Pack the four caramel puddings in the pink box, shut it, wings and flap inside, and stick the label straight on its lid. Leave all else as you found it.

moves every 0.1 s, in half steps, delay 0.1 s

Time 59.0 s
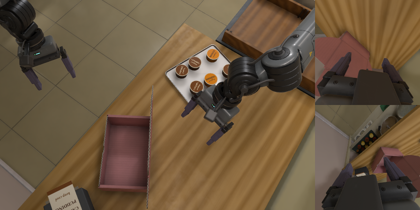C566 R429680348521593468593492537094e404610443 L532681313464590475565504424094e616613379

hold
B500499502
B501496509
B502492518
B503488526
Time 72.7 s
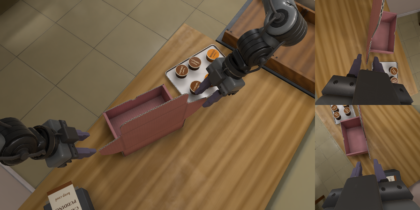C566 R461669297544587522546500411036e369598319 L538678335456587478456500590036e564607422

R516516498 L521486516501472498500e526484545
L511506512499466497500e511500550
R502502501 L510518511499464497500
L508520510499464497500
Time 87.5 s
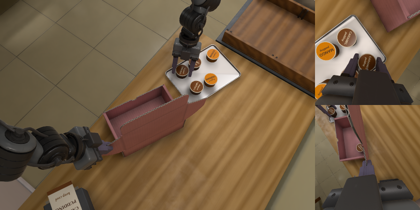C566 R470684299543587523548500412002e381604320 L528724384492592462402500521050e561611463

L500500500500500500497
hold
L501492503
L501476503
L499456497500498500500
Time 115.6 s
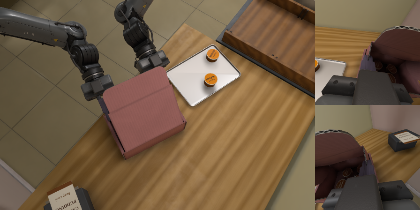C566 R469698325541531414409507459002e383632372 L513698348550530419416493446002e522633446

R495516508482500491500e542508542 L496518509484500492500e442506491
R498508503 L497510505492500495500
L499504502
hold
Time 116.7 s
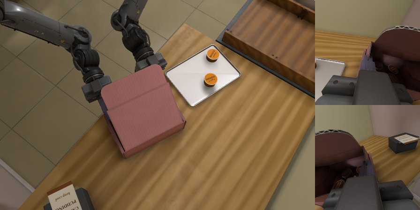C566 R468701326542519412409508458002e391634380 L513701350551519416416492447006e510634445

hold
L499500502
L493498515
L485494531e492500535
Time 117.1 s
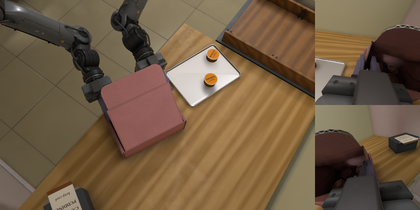C566 R468701326542519411409508458002e391634381 L512701351551519416416492447022e510634446

L476492544504502500500e492498557
L468492549509506504478e501494568
L467494536516510508500
L467500522523514512500
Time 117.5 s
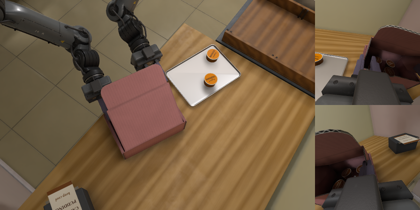C566 R468701326542519411409508458002e391634381 L507700359549522416415492449022e509634456

L465500513526518515500
L463500517526520515500
L463492517527520513500
L464482515527518513500
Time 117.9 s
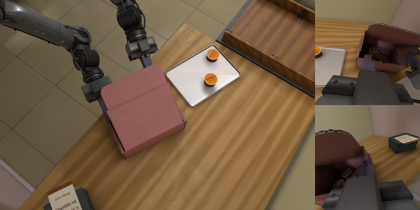C566 R468701326542519411409508458002e391634381 L500699363535542417410492458000e520631464

L468464513527518513500
L468446513526520512500
L472424510525520509500e550480511
L472410506523520508500e543484504
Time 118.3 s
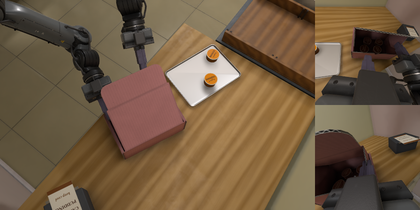C566 R468701326542519411409508458002e391634381 L491690367517564425405491471000e533626470

L475406498523518508500e526492493
L479414489526516505500
L480442465531512501500
L483472446533506497500
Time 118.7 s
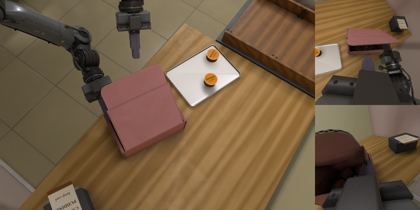C566 R468701326542519411409508458002e391634381 L487672367506576435402491482000e536625468

L484494440529502495500
L485506445525502495500e487514363
L493514460517502496500e497502412
L499520476508500495500e484504477
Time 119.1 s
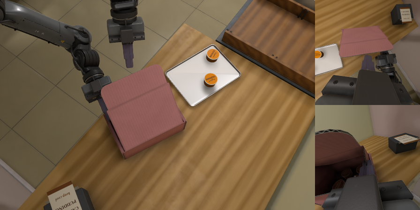C566 R468701326542519411409507458002e391634381 L483669355506588453401498484000e528631443

L498524492e467508522
L499522494e463508538
Le477506528
L500504500
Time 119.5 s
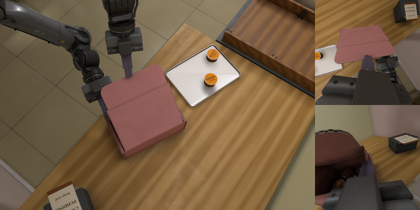C566 R468701326542519411409508458002e391634381 L483674351507589456401500484000e522633444

hold
hold
R501498503499500497520
hold
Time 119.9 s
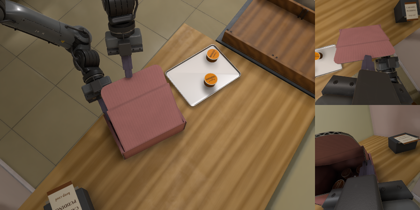C566 R468701326542519411409508459002e391634381 L483674351507589456401500484000e522633444

hold
hold
hold
hold
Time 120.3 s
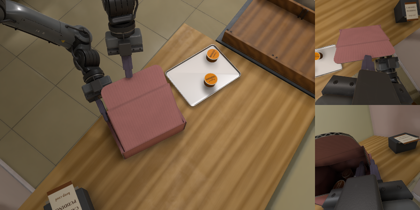C566 R469701326542519411409509459022e391634381 L483674351507589456401500484000e522633444

R497500501
R491498513e487500513
R482492529e471498526
R470484535500494504500e443494525
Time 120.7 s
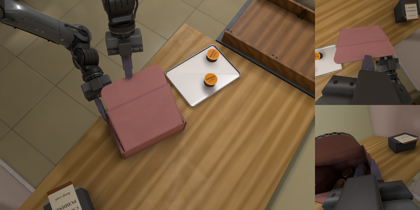C566 R467700330542519411409509459022e388634384 L483674351507589456401500484000e522633444

R465472528500488507478e419486512
R466458502500480512500
R471448479497472515500
R471444467496466517500
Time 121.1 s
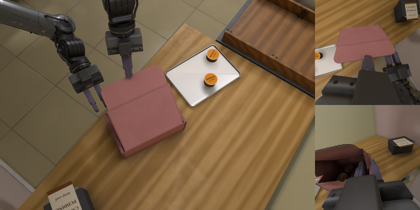C566 R459692331553522418416501446022e368629378 L483674351507589456401500484000e522633444

R473446468499466516500
R472448470499466516500
R474448471498466518500
R472448470498468518500
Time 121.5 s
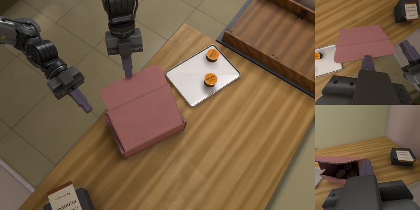C566 R454682325567529431431491429000e352619364 L483674351507589456401500484000e522633444

R472448470499468516500
R475450469498466518500
R477452469498466518500
R485458464497468519500
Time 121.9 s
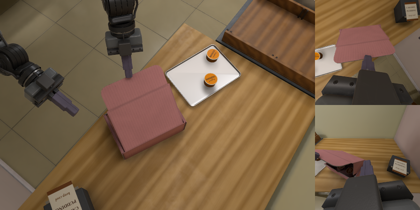C566 R448670318577538449452482414000e338599348 L483674351507589456401500484000e522633444

R496466459494470520500
R510478454491472521500
R523488450488474523500
R540502445485476524500
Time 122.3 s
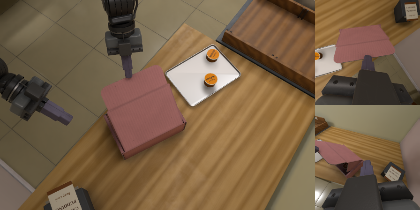C566 R448664309580548464476472407000e334583338 L483674351507589456401500484000e522633444

R555514440482478524500
R570526440481482526500e558540462
R579536444481484526500
R584546455483486527500
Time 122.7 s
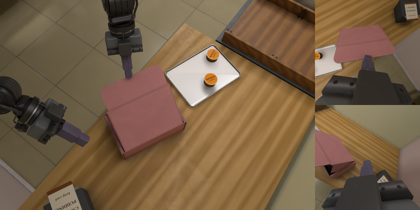C566 R464669295574559469499454411000e347590329 L483674351507589456401500484000e522633444

R584556466485488531500
R580562483490488534500
R575566498496490536500
R568570513500492536500
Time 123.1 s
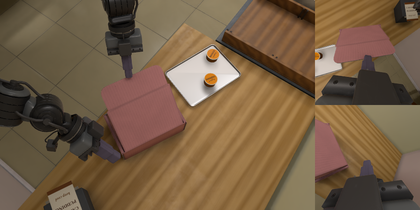C566 R479681290563572470517449415000e363599324 L483674351507589456401500484000e522633444

R560570525505494537500
R555568533507496538500
R553568536508496536500
R554570538509496537500
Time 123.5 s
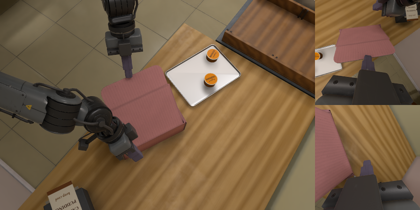C566 R494698297539589476535461415000e395609322 L483674351507589456401500484000e522633444

R552568538509496537500
R548562536507496533500
R541556532507498530500
R531542525505498525500
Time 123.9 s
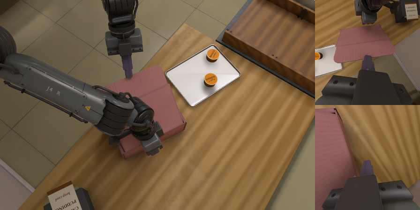C566 R504711303519596482545475414000e418611328 L483674351507589456401500484000e522633444

R522526517504498517500
R507516507502500508500
hold
hold
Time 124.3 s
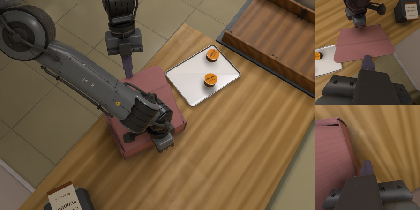C566 R508716307509598484548482414000e438608336 L483674351507589456401500484000e522633444

hold
R494500501494502498500
R491502506491502496500 L500502500
R490502508492502495500 L500510500499502502500
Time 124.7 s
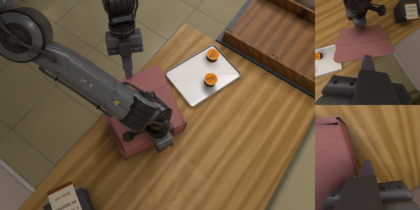C566 R507716307510598480547478414000e434610335 L483674351507589456401500484000e522633444

R493502507492504495500 L501520503497504501500
R494502506 L498534511496504500500
R498500503497500498500 L495546516492502497500
Re496498495 L496556514485500497500
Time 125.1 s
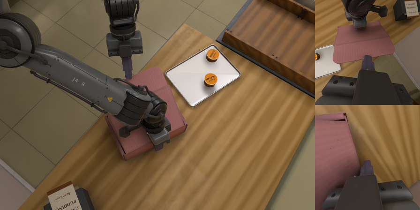C566 R506716307513596476544472415000e429611334 L482681354506588453401500487000e516633456

R498502506498500499500 L497562508478498498500
R497504508497500498500 L504564498472498496500
L508560488468500494500
R496506509498498499500 L514552475473500497500
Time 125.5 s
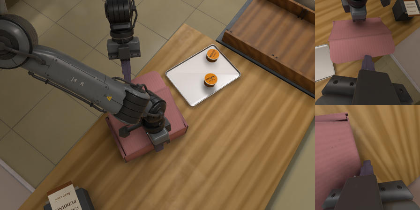C566 R506715307514595473544470415000e428611333 L481694355509578438401500487000e514631465

R497506508497498498500 L516546475482500498500
R497506508497500498500 L519534474
R497508508496500500500 L522524476500500500500
R498508506496500500500 L521516475
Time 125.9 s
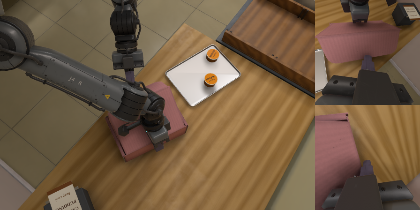C566 R506715307515594471543467416000e427612333 L483701351509573432401500487000e514632463

R498506506497498498500 L520512477504498500500
R497504505495498497500 L513506480504498500500
R496504502492500497500 L509504482504500500500
R498502499487500494500 L508504488504500500500
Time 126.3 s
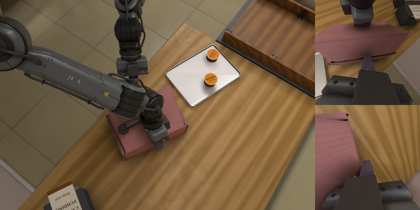C566 R506715307517593467543462418000e425612332 L487704346508575435401500487000e515633459

R500502500480498490500 L504506493504498500500
R498502499476498489500 L501506498503498499500
R498502499474500488500 L499506502503500499500
R499500497473500487500 L498504503503500499500
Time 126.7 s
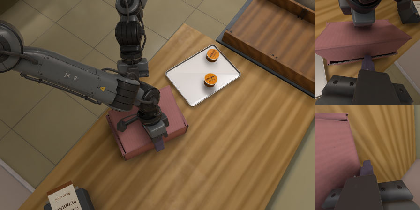C566 R507713306524585454539448424000e422613331 L487706347508578438401500487000e514633458

R499500497472498484500 L498502503503500499500
R499498497475498486500 L495498504502500501500
R500498496479500489500 L493496507
R500498496482500491500 L493492515
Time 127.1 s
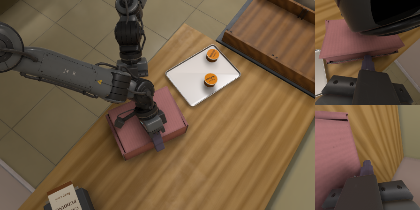C566 R507712306531575441534433434000e422613331 L486706348508579439401500487000e514633458

R499498497487500494500 L492488516
hold
L499498502
hold
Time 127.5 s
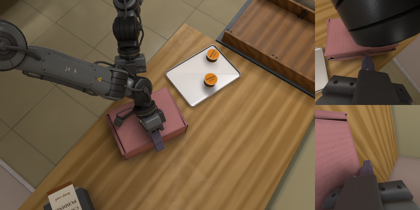C566 R507712306533571438532430437000e422613331 L485704350508579439401500487000e514633460

hold
R500486496
R501468491498500499540 L499498502
R501450479503506499540 L499482502e509498501
R498440470511512502540 L501466498
